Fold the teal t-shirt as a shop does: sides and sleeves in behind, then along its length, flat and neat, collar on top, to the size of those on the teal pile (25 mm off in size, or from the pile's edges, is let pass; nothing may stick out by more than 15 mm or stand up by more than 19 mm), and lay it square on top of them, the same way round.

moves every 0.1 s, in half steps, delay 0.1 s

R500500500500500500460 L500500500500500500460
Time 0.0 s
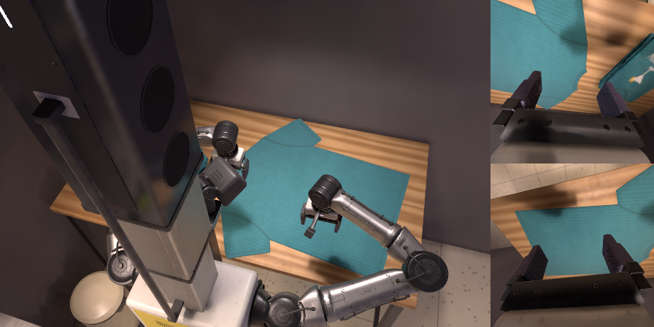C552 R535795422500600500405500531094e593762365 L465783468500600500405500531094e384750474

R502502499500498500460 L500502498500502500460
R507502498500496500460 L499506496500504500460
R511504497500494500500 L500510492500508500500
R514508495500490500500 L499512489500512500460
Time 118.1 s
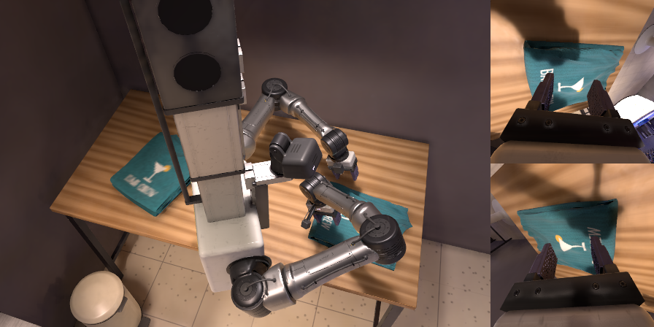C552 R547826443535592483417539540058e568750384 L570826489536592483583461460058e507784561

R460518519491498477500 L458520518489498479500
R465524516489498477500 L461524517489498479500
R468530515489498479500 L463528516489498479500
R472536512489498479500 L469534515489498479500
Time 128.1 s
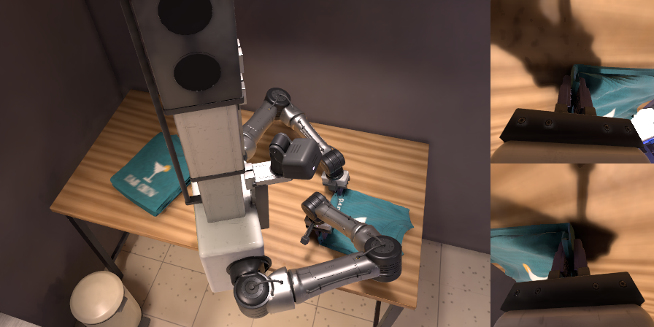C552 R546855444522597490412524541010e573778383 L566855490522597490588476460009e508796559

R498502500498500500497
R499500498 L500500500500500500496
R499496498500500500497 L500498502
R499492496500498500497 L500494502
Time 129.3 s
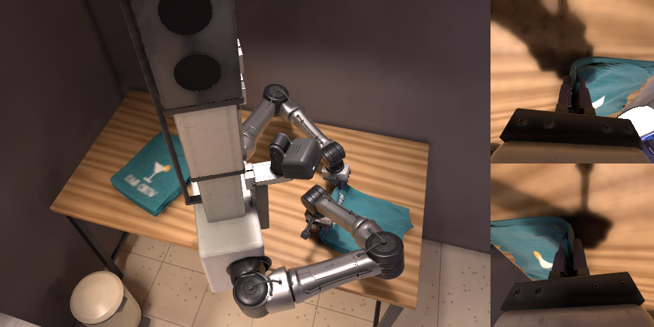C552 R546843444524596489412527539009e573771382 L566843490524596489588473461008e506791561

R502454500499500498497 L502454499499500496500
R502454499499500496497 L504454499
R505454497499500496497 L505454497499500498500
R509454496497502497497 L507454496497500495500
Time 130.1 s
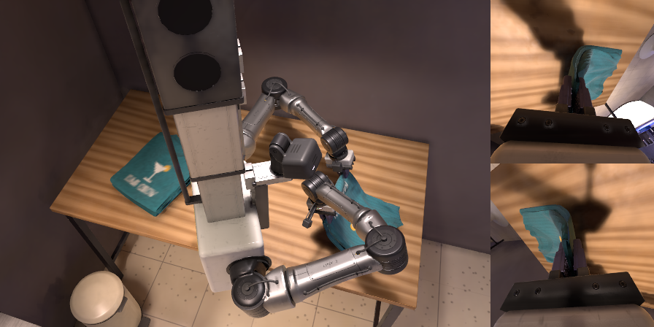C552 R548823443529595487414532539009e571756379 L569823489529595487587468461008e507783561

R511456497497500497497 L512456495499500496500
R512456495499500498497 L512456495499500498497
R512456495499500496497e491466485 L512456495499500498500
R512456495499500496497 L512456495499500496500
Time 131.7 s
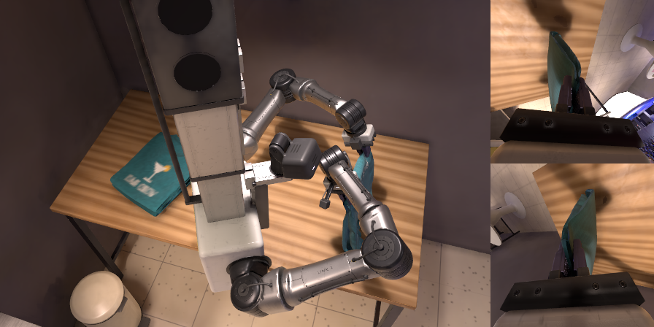C552 R560785437537591483417541537009e564736366 L582785484538591484583459463008e517767554

R507486498499500498497e489480495 L507484498
R505490497499500498497e486476497 L507490498
R502494499500500500497e492486498
R500498500500500500497
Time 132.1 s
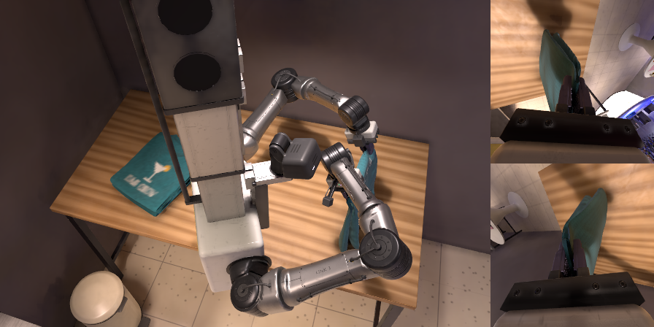C552 R562781436539590482418543537009e562732365 L583781483538591483583458463008e519766552

R500500500500500500497 L500500500
hold
R500500500500500500497
hold
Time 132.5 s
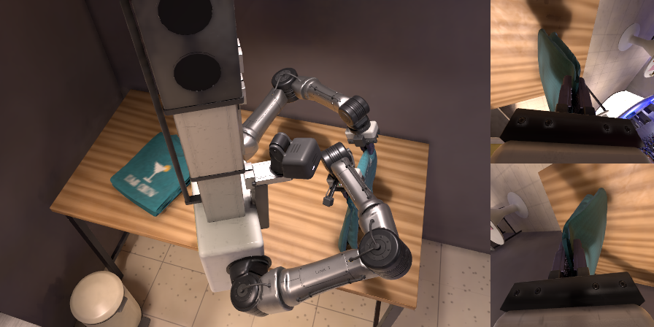C552 R562781436538591482417542537009e562732365 L583781483538591483583458463008e519766552

L500498500
R500492500 L500492500e495488503
R500478500500500498497e498478500 L500478500e498474501
R502462500e498462500 L500462500e498464500
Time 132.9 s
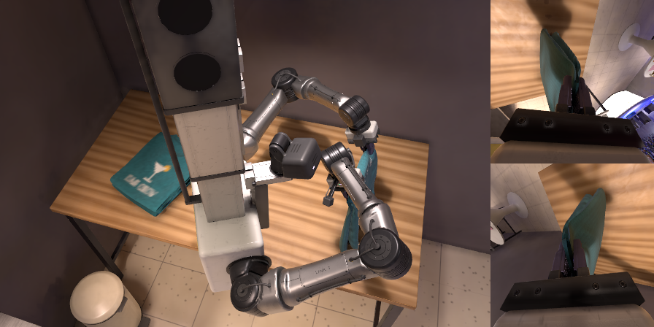C552 R562780436538591482417542537009e562729365 L583780483539591483583458463008e518763552

R502452500500500500497e498456500 L502452500e500456500
R500450500e498456500 L502450500e500454500
R500454500500500500497e498458500 L500454500e500458500
R500460500e500460500 L498460500e500462500
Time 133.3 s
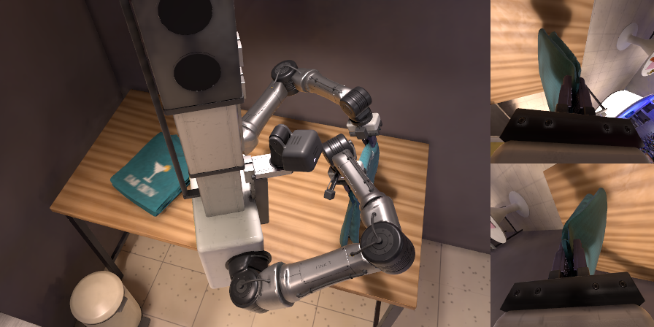C552 R562771436538591482417542537009e562722365 L584771483539591483583458463008e519755552

R500460500e500460500 L500460500e500462502
R500462500e500460502 L500462500e500462502
R500462500e500460502 L500460500e500460502
R500464500e501460502 L500464500e500462502
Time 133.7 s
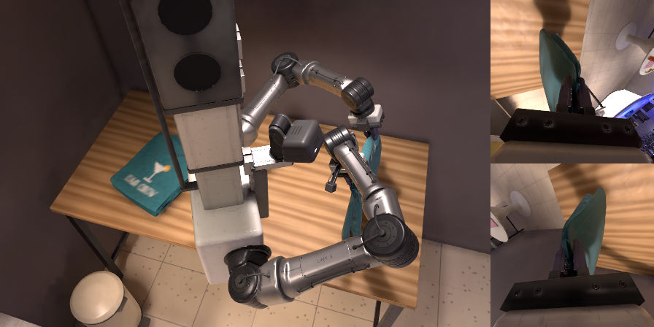C552 R562762436538591482417542537009e562713365 L583762483539591483583458463008e519747552

R500474500e503466503 L500474500e497466503
R500488500 L500488500
R500498500498500500497
hold
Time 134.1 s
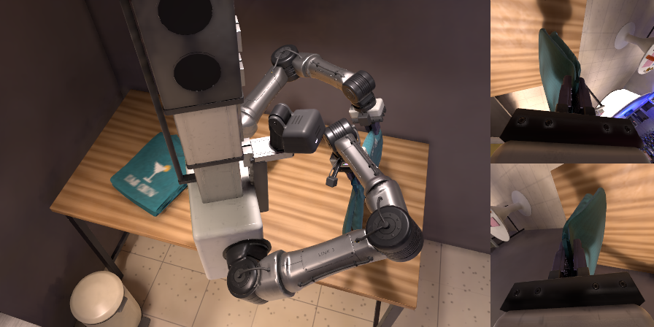C552 R562756436538591482417542537009e562707365 L583756483539591483583458463008e518740552

R500496500500500498497
R500496500500500498497
R500498498500500500500
R500500500500500500497
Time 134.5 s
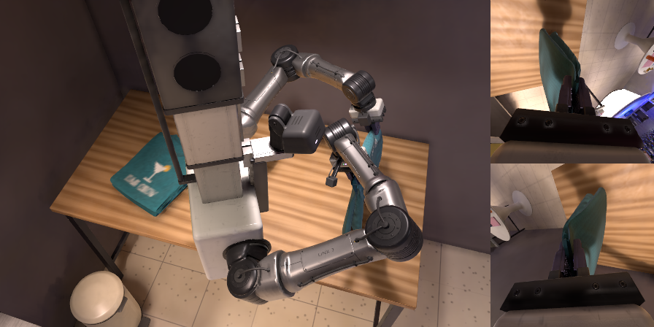C552 R562756436539590482417543537009e562707365 L583756483539591483583458463008e518740552

R500500500
hold
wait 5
B500500502
B500500507
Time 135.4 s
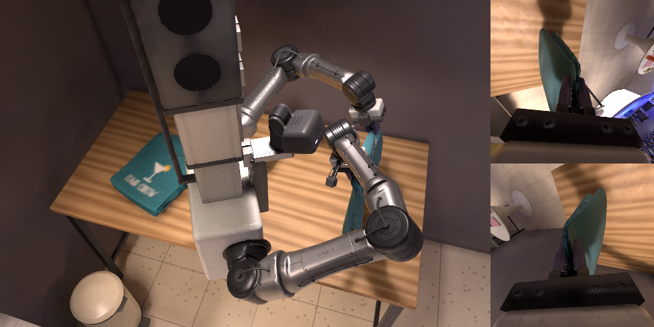C552 R562756436539591482417542537009e562707365 L583756483539591483583458463008e518740552

R500500500500500500497 B501501514
R500500500500500500497 B501502521
R501498502500500500497 B501502528
R500498502500500500497 L500500502 B502502535
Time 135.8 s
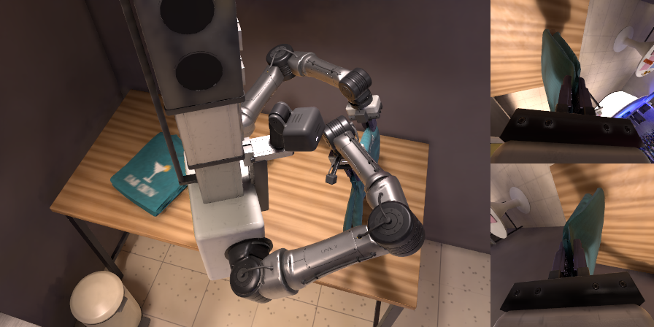C552 R562756440539591484416542534009e564707369 L581756488539591485584458466008e513740555

R500500500500500500497 B502503541
R500500500500500500497 B501504547
R498500501500500500497 B502503553
R498500500500500500497 B503503559
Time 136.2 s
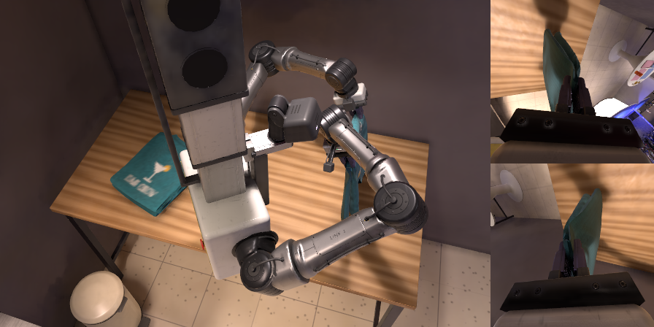C552 R559756454540591489412542523009e570707384 L572756503541591489588458477008e496740561

R502498499500500498497 B503504563
R500500502500500498497 B504504567
R500500500500500500497 B504504571
R500500498500500500497 B503504574
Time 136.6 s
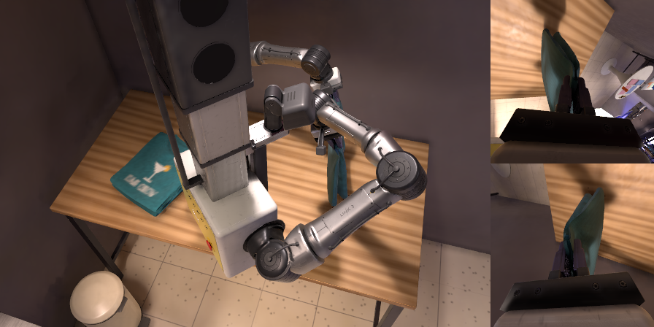C552 R551756474542591497410542506008e576707407 L554756525542591498590458494008e469740567

R498500500500500500497 B504503577
R498500500500498500497 B505502579
R504498499500498500497 B504503581
R500500500500500500497 L500500500500500500497 B504503582
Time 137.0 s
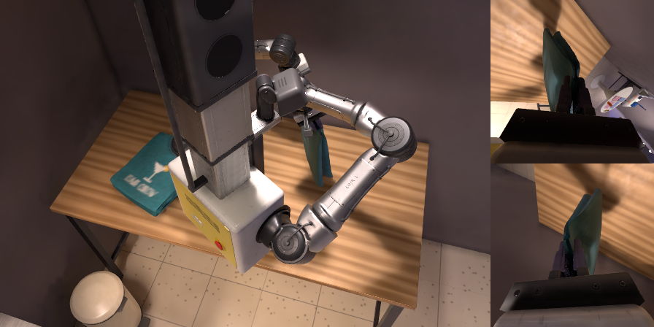C552 R535756497542591508411542482008e576707443 L525756547542591509589458518008e427740565

R496500501500500500497 B505502582
R502500499500500500497 B504502583
R502500500500500500497 B504501582
R496500499500500500497 B504501580
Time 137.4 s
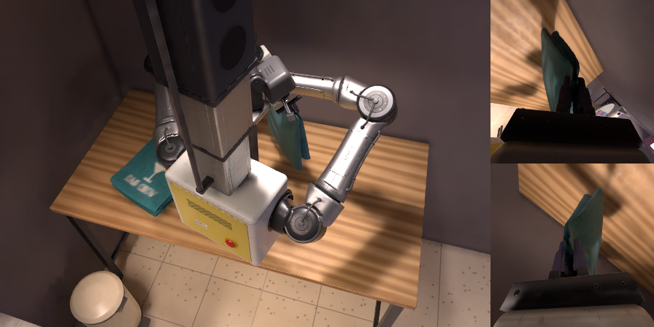C552 R518756512539591517417542463008e571707465 L497756559539590518582457537007e401740556

R502498499500498498497 B503501578
R500500500500498500497 B503500576
R500500498500500500497 B502500573
R500500500500500500497 B502500569
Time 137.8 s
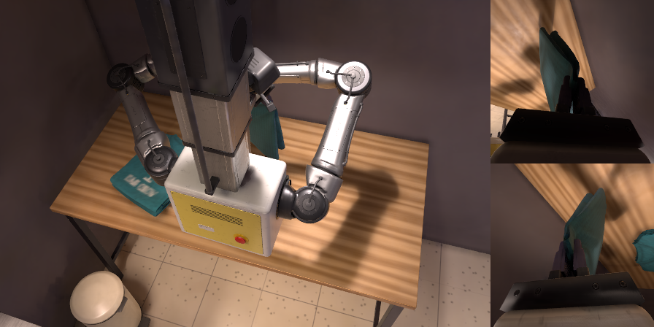C552 R496756524534591526429542444008e559707491 L464756564533591527571458556007e372740538

R500500500500500500497 B502500565
R500500500500500500497 B502500560
R500500500500498500497 B501500555
R500500500500498500497 B501500550
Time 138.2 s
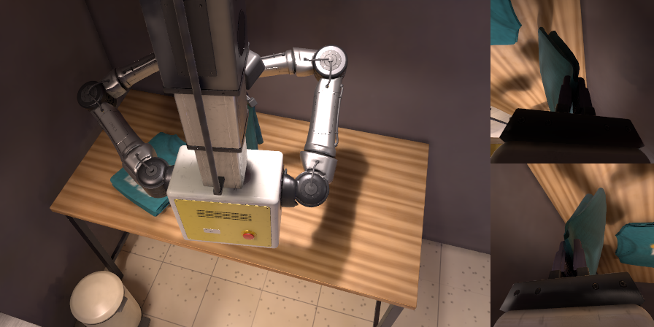C552 R476756528528591532441542431008e544707509 L437756561527591533558458569007e352740518

R500500500500500500497 B501500544
R502498500500500500497 B500500537
R502498500500500500497 B500500531
R500500498500498500497 B500500525
